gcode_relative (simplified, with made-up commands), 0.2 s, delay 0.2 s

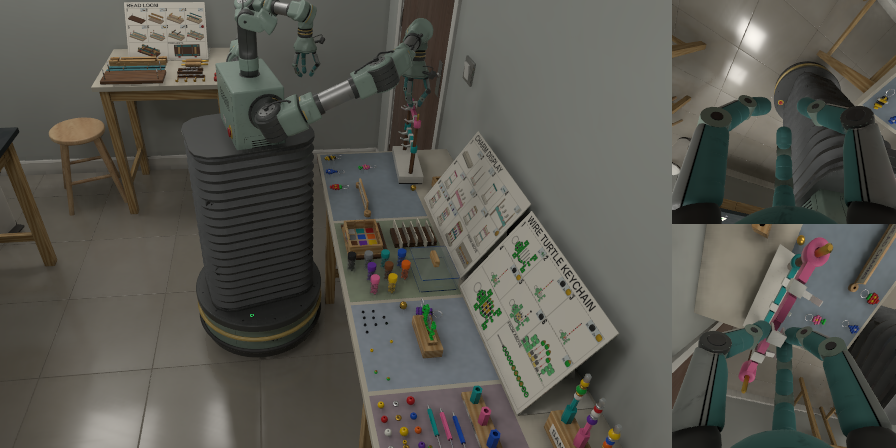R 571 -154 1074, -6 -14 -99, -94 34 1, 12, tips 0 -24 148, 8 5 147, -7 5 147. L 328 318 1036, 0 0 -100, 76 -65 0, 32, tips 0 24 146, 21 -12 147, -21 -12 147. Base. Camera -349 -1696 1867, 31 73 -61, 93 -36 3

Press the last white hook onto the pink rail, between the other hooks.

T1 G91 G1 X0.0 Y0.0 Z-4.2 A0.0 B0.0 C0.0 S0.0
